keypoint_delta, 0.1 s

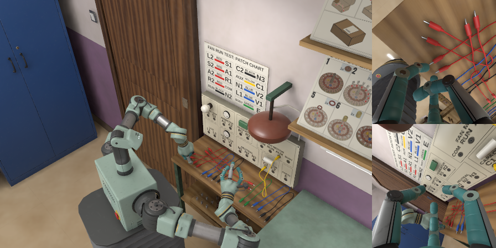R 138 1313 1262, 24 -21 95, 5 98 20, 40, tips 0 -28 146, 24 14 147, -24 14 147. L -77 1497 1524, 22 96 15, 79 -27 56, 29, tips 0 -29 102, 17 -10 147, -17 -10 146. Base. Camera 1551, -4 63 78, 100 7 0

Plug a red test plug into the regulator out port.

R473495510434510512428520507t500501500i500500500m501499500 L500500500496501497503498502t500500500i500500500m500500500 B500500500
